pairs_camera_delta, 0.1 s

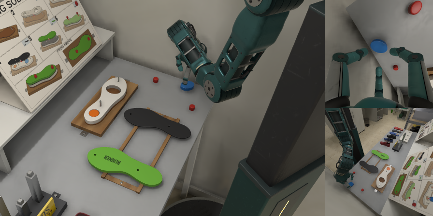R 100 -131 1366, -10 56 82, -97 12 -21, 60, tips 0 -38 152, 33 19 153, -33 19 152. Base. Camera 934, 8 -70 -71

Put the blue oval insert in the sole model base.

position x=+1 y=+4 z=+5 rotation rx=-2.5 ry=+2.0 rz=+2.0 grip=+1 thumb thumb_x=+0 thumb_y=+0 thumb_z=+0 index index_x=+0 index_y=+0 index_z=+0 middle middle_x=+0 middle_y=+0 middle_z=+1 | base forward=+0 left=+0 turn_left=+0.0
